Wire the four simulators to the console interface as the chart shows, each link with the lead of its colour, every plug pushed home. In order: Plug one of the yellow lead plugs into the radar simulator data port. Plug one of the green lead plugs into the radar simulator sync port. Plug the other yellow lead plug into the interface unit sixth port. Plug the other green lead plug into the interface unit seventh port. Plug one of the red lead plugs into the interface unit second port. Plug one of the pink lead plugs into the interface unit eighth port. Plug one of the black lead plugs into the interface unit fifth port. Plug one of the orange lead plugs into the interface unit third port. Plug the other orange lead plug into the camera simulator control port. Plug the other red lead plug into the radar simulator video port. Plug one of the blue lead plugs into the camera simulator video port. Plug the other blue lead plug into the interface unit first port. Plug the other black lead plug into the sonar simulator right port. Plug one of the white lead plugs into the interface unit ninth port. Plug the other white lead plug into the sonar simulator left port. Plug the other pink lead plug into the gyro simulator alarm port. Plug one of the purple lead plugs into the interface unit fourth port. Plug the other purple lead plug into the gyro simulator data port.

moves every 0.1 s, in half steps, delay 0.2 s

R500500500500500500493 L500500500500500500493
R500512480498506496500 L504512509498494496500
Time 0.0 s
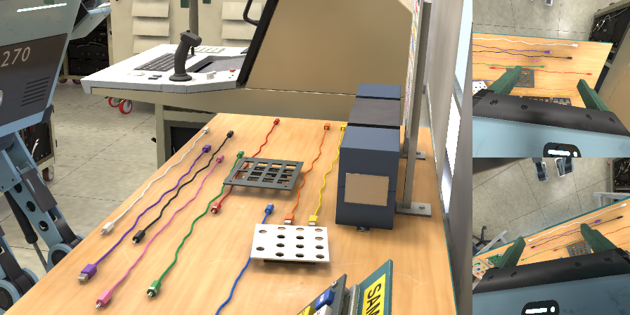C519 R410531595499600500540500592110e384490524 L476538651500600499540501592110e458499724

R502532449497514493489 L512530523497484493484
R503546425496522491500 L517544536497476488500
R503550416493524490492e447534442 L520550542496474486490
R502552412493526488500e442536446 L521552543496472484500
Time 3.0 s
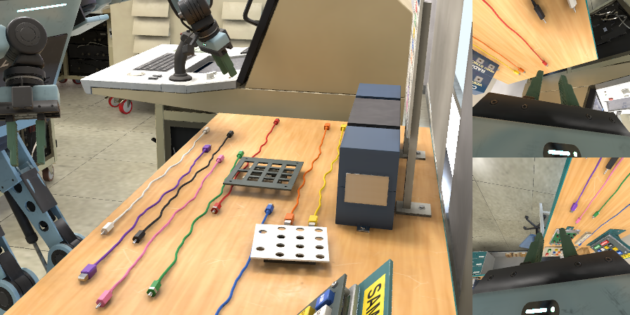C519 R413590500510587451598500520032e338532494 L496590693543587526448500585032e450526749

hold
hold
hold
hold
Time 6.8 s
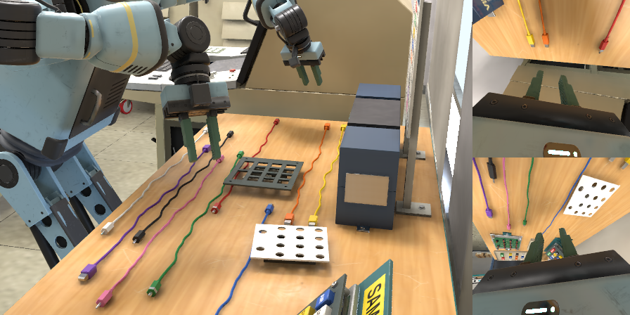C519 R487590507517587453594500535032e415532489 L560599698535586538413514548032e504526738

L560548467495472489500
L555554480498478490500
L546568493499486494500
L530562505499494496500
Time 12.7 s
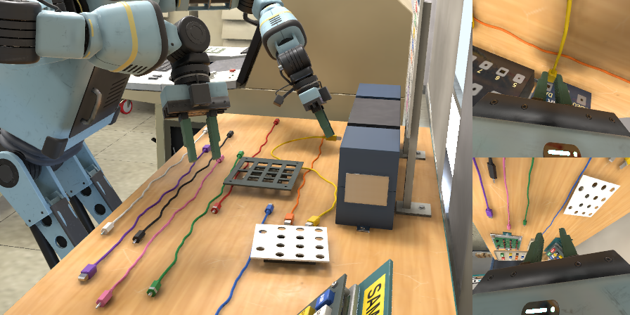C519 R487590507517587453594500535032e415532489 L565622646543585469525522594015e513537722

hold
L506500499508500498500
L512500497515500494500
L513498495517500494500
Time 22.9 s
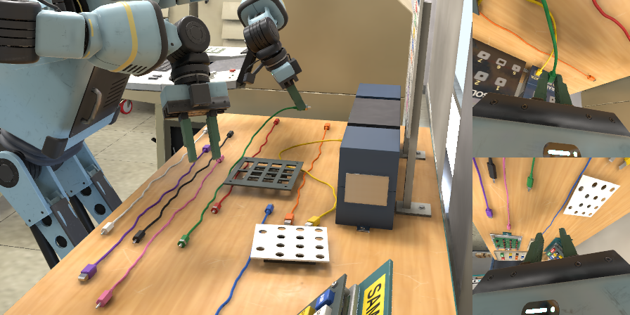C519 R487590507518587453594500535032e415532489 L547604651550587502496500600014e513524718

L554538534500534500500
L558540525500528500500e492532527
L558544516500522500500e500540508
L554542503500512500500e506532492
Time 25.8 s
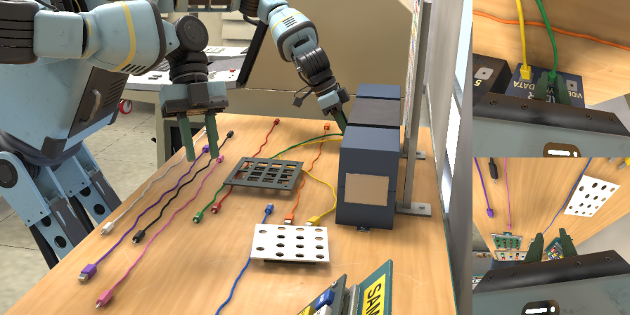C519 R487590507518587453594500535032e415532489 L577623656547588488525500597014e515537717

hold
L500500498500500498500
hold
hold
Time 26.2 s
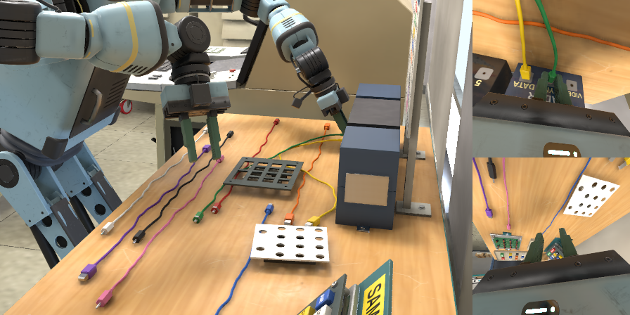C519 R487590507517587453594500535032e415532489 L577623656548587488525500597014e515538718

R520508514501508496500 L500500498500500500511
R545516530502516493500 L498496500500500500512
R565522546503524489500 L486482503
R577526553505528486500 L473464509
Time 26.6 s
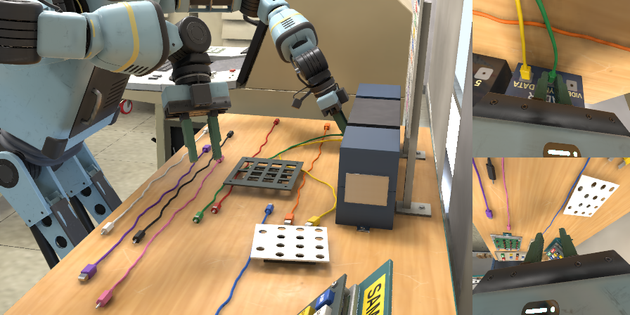C519 R490591509517586453595498531032e422532490 L577623655549587488525500597023e515537718

R582528558502530485500 L456442513e484456537
R583528560502532483500 L445430518500500500505
R583528560502530483500 L439428528500494500500
R582530558500530484500 L437434538500486502500
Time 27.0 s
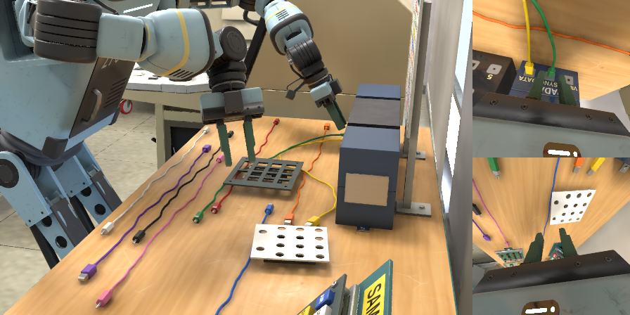C519 R510598522515586451599486506032e445533499 L568611658549586487525500597031e511529726

R584532555498530484500e585520569 L447446550500476502500
R581536550498528484500 L456464563500468500500
R570552532499522488500 L466476568500466500500
R554568511500516492500 L471482567502464501500
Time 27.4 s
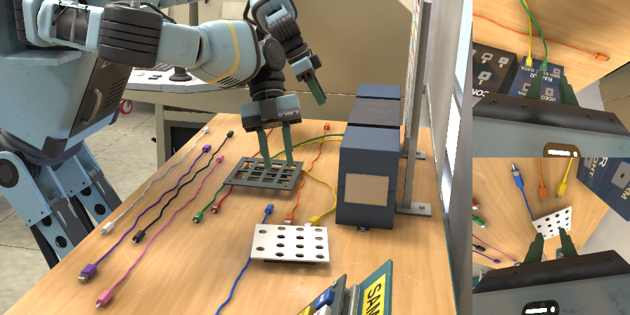C519 R526604533513584447596476487032e464539514 L557600667550586494512500599031e504524738

R535566491499508494500 L475486564502464501500
R519550485 L477484564500464500500
R507526488 L475484566500464500500e473496533
R501508496 L473486566500464500500e474496527
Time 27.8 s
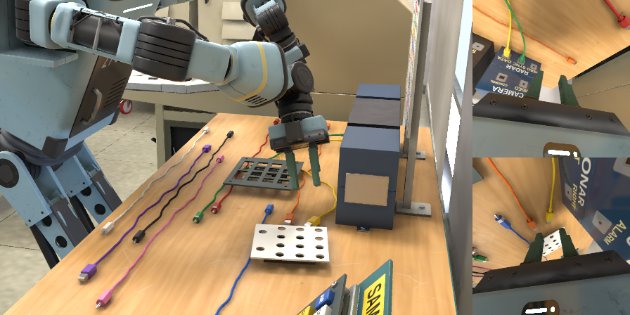C519 R536618534512583445593471477032e470547522 L550596683549586509482500598031e498524746

L475486564500464500500
L475488564502464501500
L476486562502464500500
L476486562500466500500
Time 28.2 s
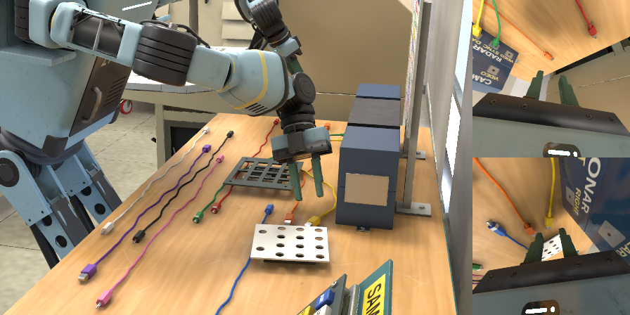C519 R537619534513583445593471477032e470547523 L545593695546587520459500591031e492524753

L479488555500470500500
L483490546500474500500
L490494525
hold
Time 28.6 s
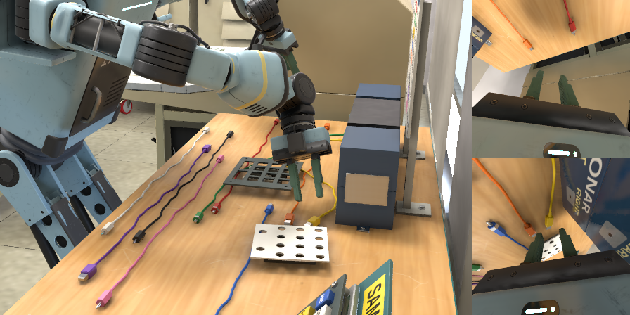C519 R537619534513583445593471477032e470547523 L540590708540586531438500579031e486526759

hold
L502500500502498500500
hold
R501508498500500502500 L500500500500500500500
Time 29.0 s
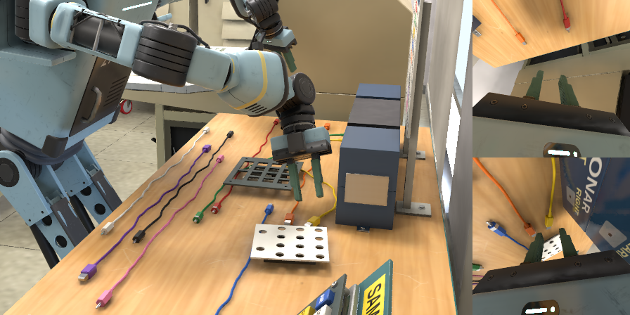C519 R537619534513583445593471477032e470547523 L539590710538586532435500576031e486526759

R505520495501498504500
R506530492501496504497
R508534490501496504500
R506536490501496504500
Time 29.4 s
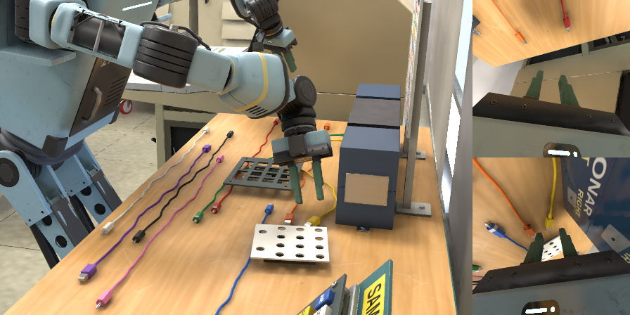C519 R537623533512583446594473478029e470549524 L539590710538586533435500576031e486526759

R507532494501496504500
R505522495
R501512498
R500506498500500500471
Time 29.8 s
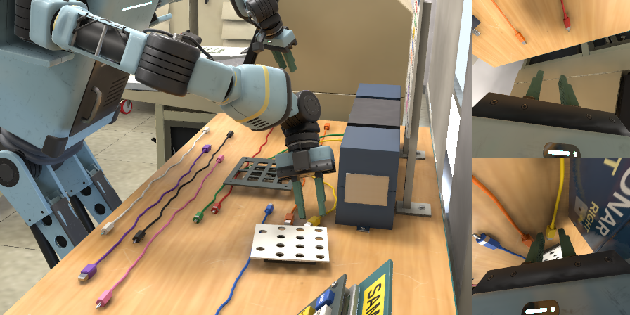C519 R539629531511584447595476480029e471552526 L539590710538586533435500576031e486526759

hold
R501506498
hold
R501508496502500500500
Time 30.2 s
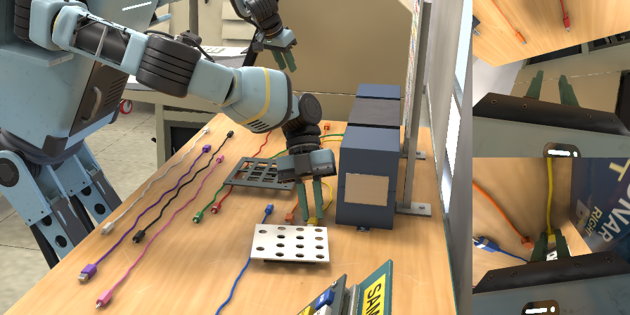C519 R539629531510584446595476481016e471552526 L539590710538586533435500576031e486526759

hold
hold
R496506499502498508500
R490504502503496514500
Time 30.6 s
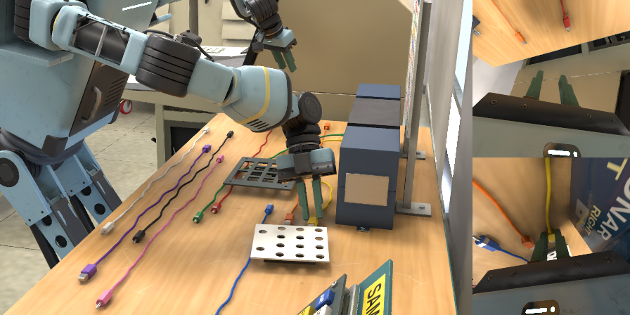C519 R539629531510584447595476480015e471552526 L539590710538586533435500576031e486526759

R484504504504496517500
R483502504504496517510
R486502503503498512507
hold
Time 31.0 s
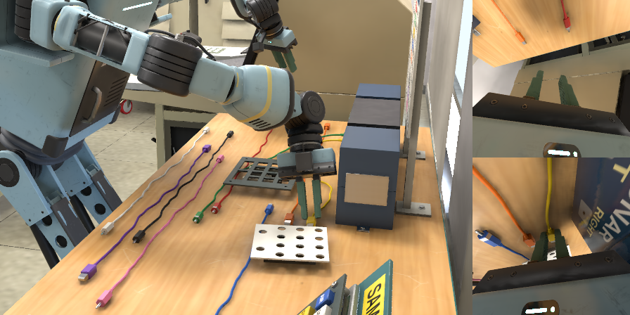C519 R537629532504586449597485483016e472552526 L540590710538586533435500576031e486526759

R500500502
hold
R500502498
R499504494499502502500
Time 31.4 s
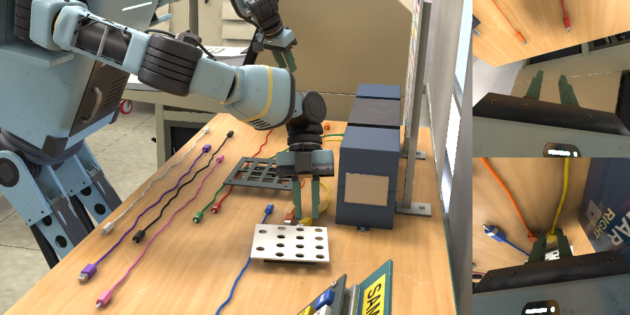C519 R536629532501586450598489483022e472552527 L539590710538586533435500576031e486526759

R500504490499502504500
R500504494
R499502496500502502500
hold
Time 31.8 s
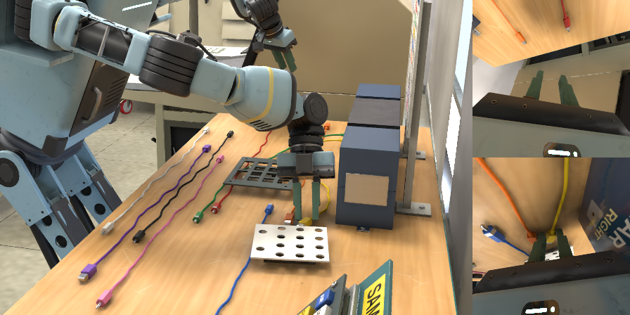C519 R536630531499586449598491482022e472552527 L540590710538586533435500576031e486526759

hold
R500500498500500500478
hold
hold
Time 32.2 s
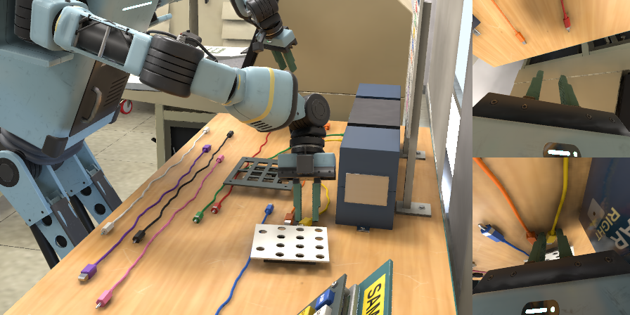C519 R535630531498586450598491481015e472552528 L539590710538586533435500576031e486526759

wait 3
R499500496
R500500494500500500510
R500500494500498500507
hold
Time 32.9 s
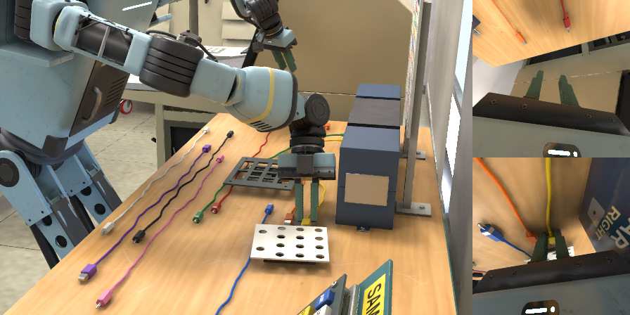C519 R535630530498586450598491481016e472552527 L539590710538586533435500576031e486526759

R500500500500500500500
hold
R499502496
R498502490
R497500486
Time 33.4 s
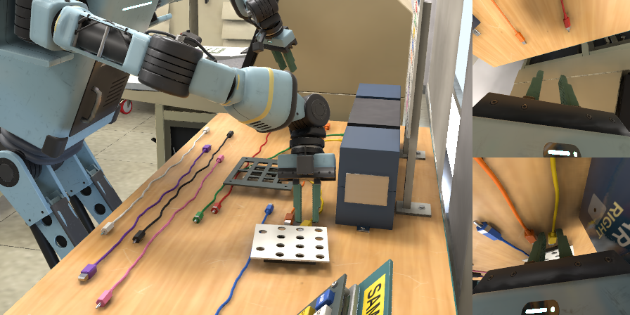C519 R535630529498586450598492482022e472552527 L539590710538586533435500576031e486526759

R497500488
R500500492
hold
hold
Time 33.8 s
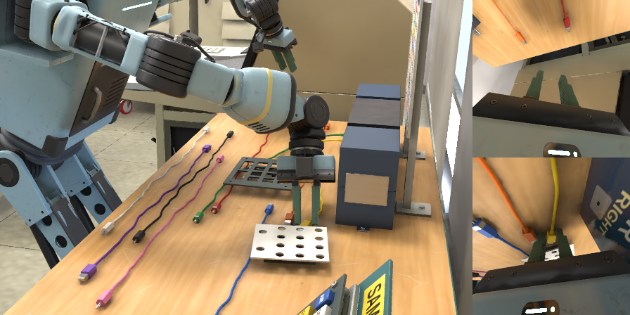C519 R535630527498586450598492482022e471552525 L539590710538586533435500576031e486526759

R498500500500500500478
hold
R500500500
hold
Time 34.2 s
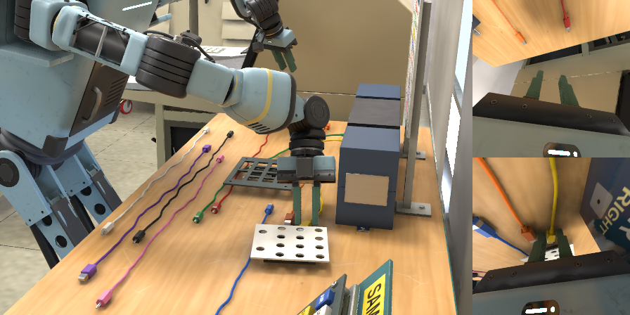C519 R535630527498586450598491482016e471552525 L539590710538586533435500576031e486526759

hold
hold
R497478505500502498500
R493456506
R490438492500504500500
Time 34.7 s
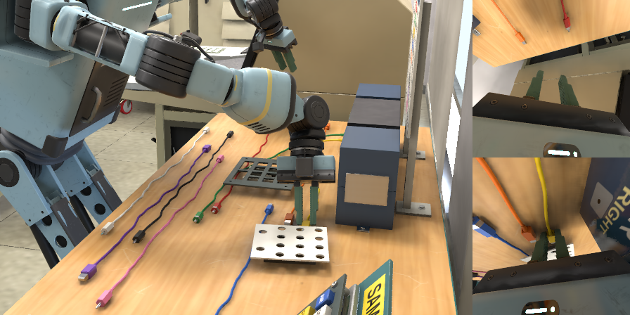C519 R535630527498586450598491482015e471551525 L539590710538586533435500576031e486526759

R484434471500506502500
R482440445501506506500
R483450424502506510500
R494454417502506510500
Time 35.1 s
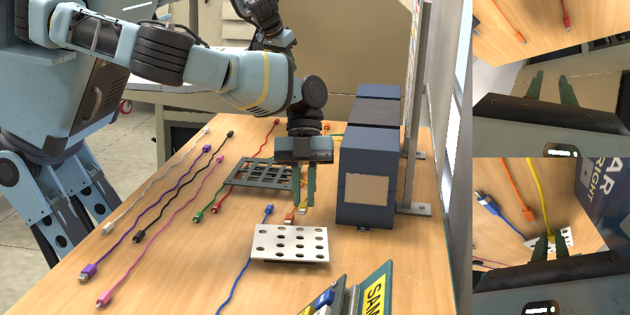C519 R532616523497586450597491478015e467544518 L539590710538586533435500576031e486526759

R504450417502504508500
R514446422501502504500
R519448429499500504500
R519458446
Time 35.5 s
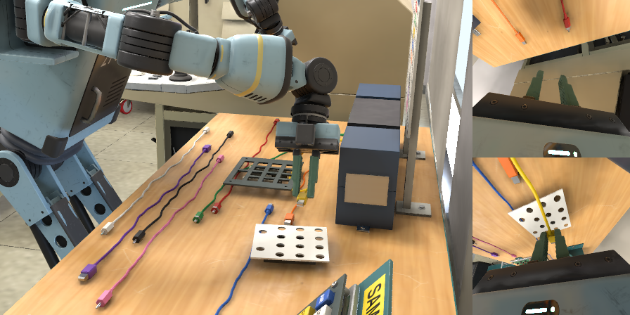C519 R531605505489587452597498475015e464539514 L539590710538586533435500576031e486526759

R515470461500500502500
R507484480
hold
hold
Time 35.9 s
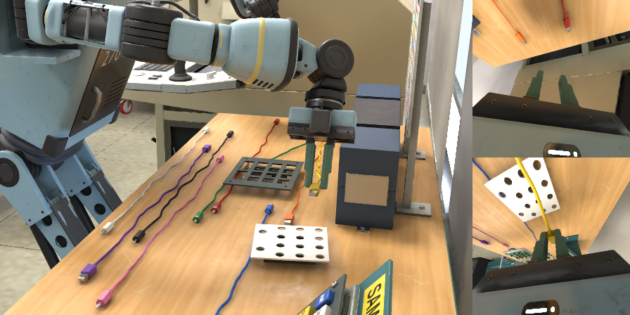C519 R535597494487587452597500475015e466536516 L540590710538586533435500576031e486526759

hold
hold
hold
hold
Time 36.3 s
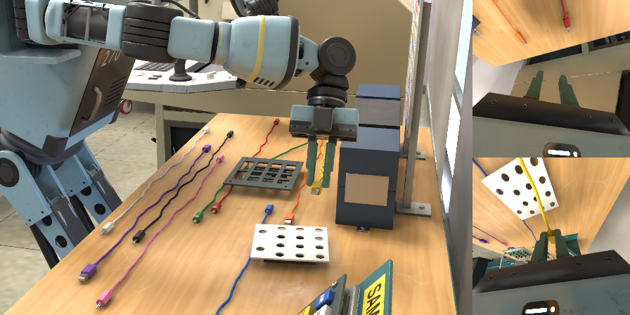C519 R535597494487587452597500475015e466536516 L539590710538586533435500576031e486526759

hold
hold
hold
hold
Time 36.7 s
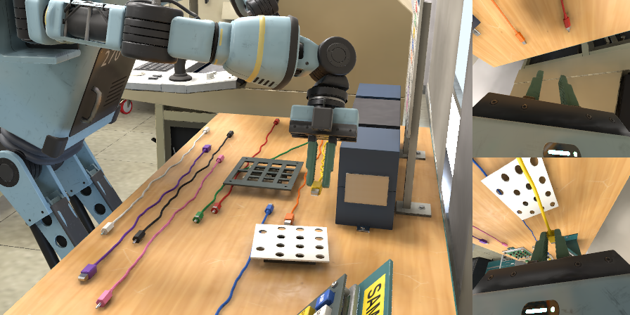C519 R535597494487587452597500475015e466536516 L539590710538586533435500576031e486526759

hold
R500490506500488500500
R498482515500476500500
R497476521500468500500
R496474524498464500500
R496474524498464500500
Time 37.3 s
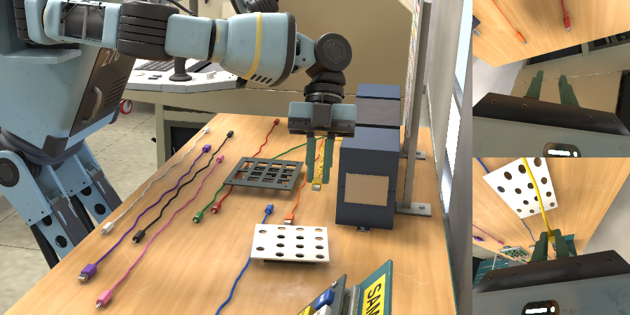C519 R535594496493587451599500487015e462534512 L540590710538586533435500576031e486526759

R496474524500464500500
R496472524502464500500
R496472524500464500500
R496474524500464502500
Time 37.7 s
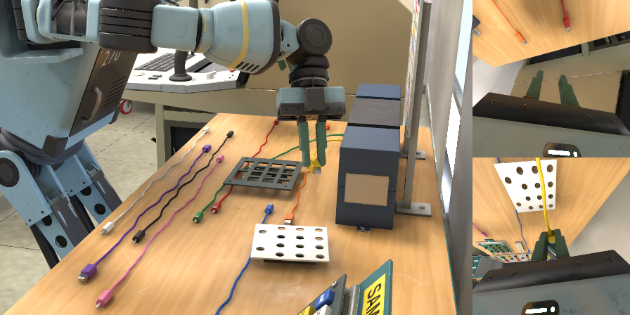C519 R534589502508586450599500515015e455530506 L540590710538586533435500576031e486526759

R496474524500464502500
R498474523500464500500
R498474523500464500500
R495474522500464500500
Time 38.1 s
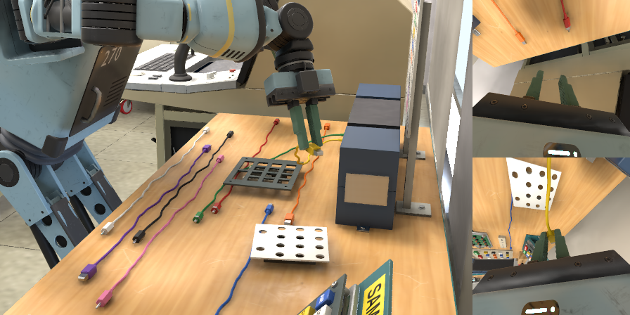C519 R533583507521587454591501542015e449527503 L540590710538586533435500576031e486526759

R496474524500464500500
R494474526500464500500
R495474530500464500500
R495474536500464500500e484488492
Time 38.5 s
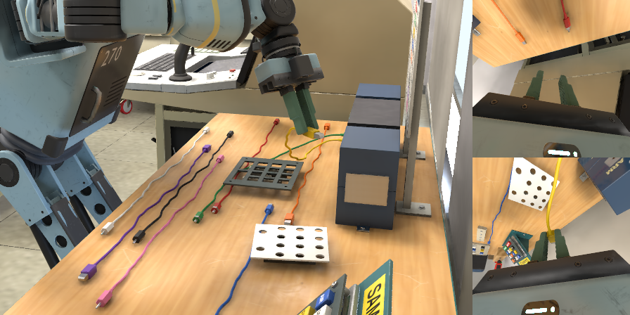C519 R532577512533586462576500565015e444525499 L539590710538586533435500576031e486526759

R497474544500464500500e486484493 Le500496500
R494474557500462500500
R495472569500464500500
R493484586500468502500
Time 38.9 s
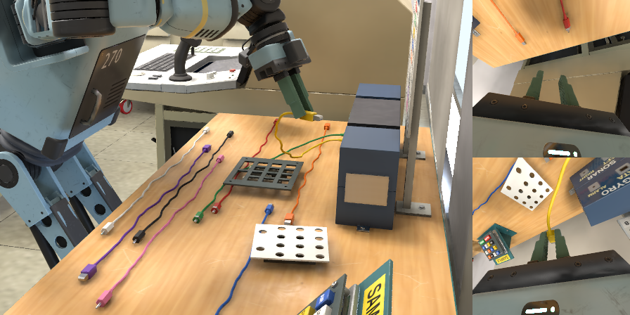C519 R531570523543586474551500586015e440523498 L540589710539586533435500576031e486525759

R495484602500474500500
R494492609500482500500
R496498608500490500500e551482539
R496504606e556482544
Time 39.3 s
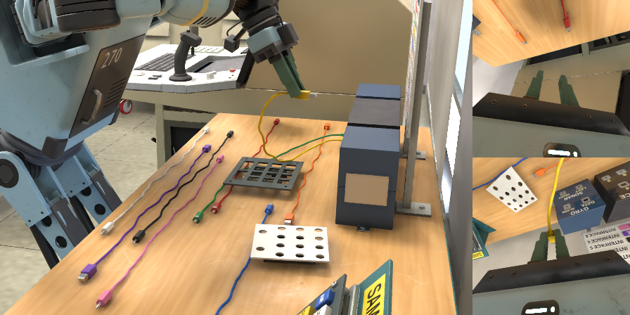C519 R529567541547586482535501594015e446521502 L539590710538586533435500576031e486525759

R496508606e560486551
R500514605502502501500e564492558
R504520606e564496565
R507528603502498500500
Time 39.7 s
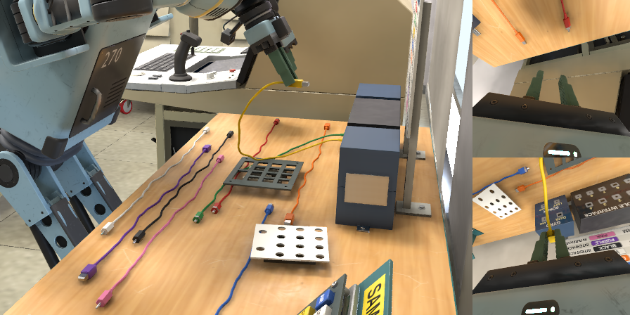C519 R529568565548586483532501595015e460517513 L539590710538586533435500576031e486525759

R510538598
R515548593501498498500
R522558587501496498500
R526566578501496498500
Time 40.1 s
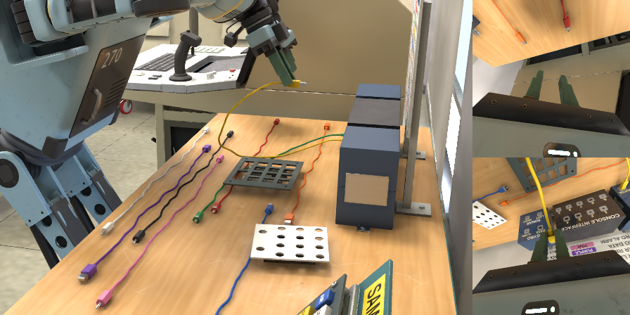C519 R531575587548586484532500595015e473520528 L539590710538586533435500576031e486525759

R530574571501496498500
R532578564501494498500
R533582560501492498500
R534582555503492497500
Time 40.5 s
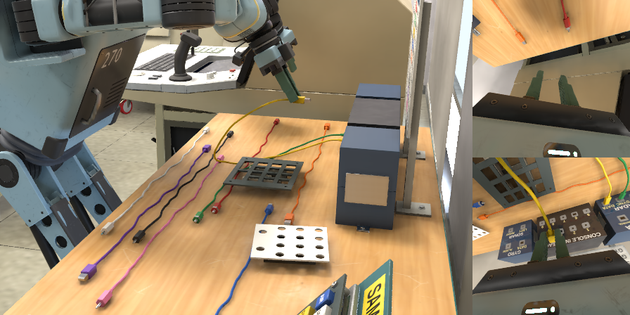C519 R537590604549586486529499596015e482530543 L539590710538586533435500576031e486525759

R537582550503494497500
R542574537501496498500
R547566521500496498500
R549554504
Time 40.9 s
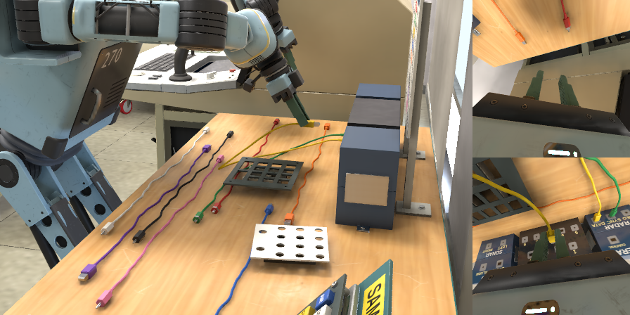C519 R545608616551586490525497597015e485542556 L539590710538586533435500576031e486525759

R549544492
R546534486
R538528486
R522516490
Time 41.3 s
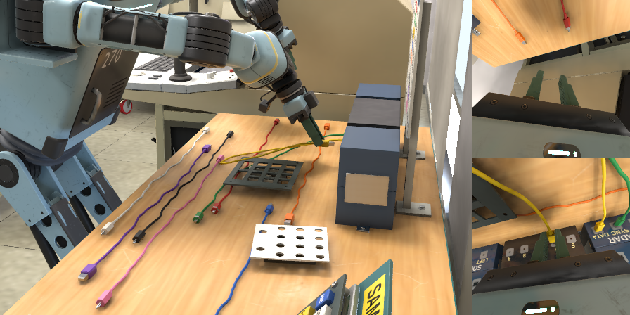C519 R556620617551585490523497597015e485549562 L539590710538586533435500576031e486525759

hold
hold
R500500498
hold
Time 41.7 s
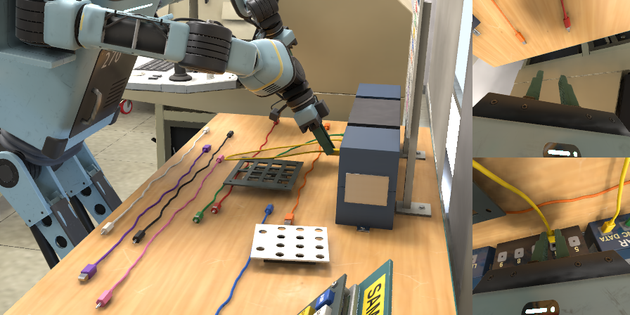C519 R559622616552585490523497597015e485550564 L539590710538586533435500576031e486525759

hold
R508498498500498500500
R516498496
R517498496500498500500
R516500496
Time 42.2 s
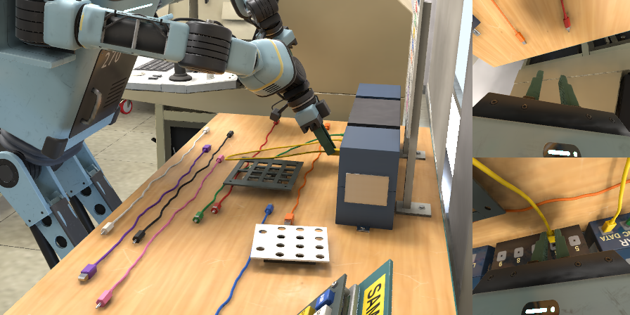C519 R561622615552585491523497597015e485550564 L539590710538586533435500576031e486525759

R514500497
R515502494
R517504494
R517504494
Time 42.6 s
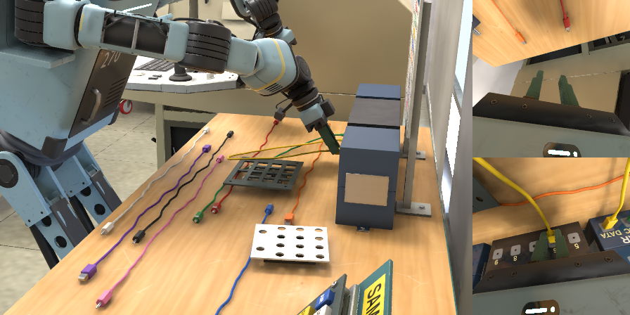C519 R563622615552585491522497598015e485551565 L539590710538586533435500576031e486525759

R521504493
R529504491
R534504489
R538504486
